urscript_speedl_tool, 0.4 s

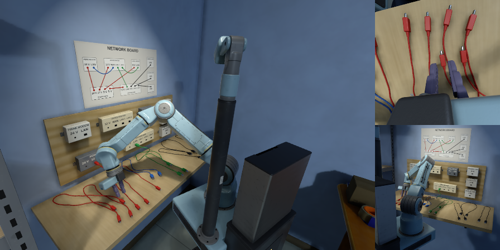R -271 590 632, 36 91 -22, -53 0 -85, 19. Base. Camera 1496, 2 36 93, 100 -6 0

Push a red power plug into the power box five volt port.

speedl(in_tool([-0.006, 0.002, 0.014, 0.01, 0.00, 0.00]), a=5)
rq_move(189)
set_base([0.000, 0.000, 0.000])
